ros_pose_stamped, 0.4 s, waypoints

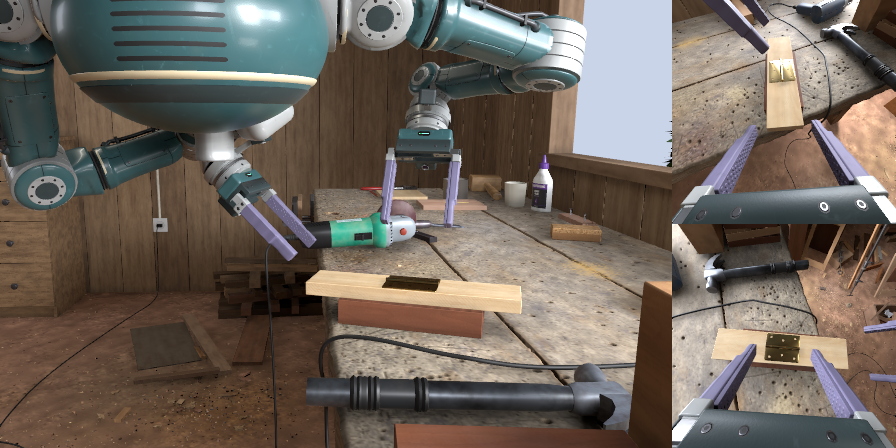R 151 -279 149, -52 18 -84, 33 94 0, 80. L 184 -106 101, -24 -68 -69, -94 33 0, 80. Camera -669 -117 294, 98 -5 -19, -5 -100 0
right_pose: {position: {x: 0.1506, y: -0.2785, z: 0.1490}, orientation: {x: -0.160, y: -0.945, z: -0.050, w: 0.282}}
right_gripper: {position: 0.0800}
left_pose: {position: {x: 0.1838, y: -0.1059, z: 0.1015}, orientation: {x: 0.533, y: -0.750, z: 0.228, w: 0.319}}
left_gripper: {position: 0.0796}

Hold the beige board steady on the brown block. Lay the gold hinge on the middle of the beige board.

finished: true
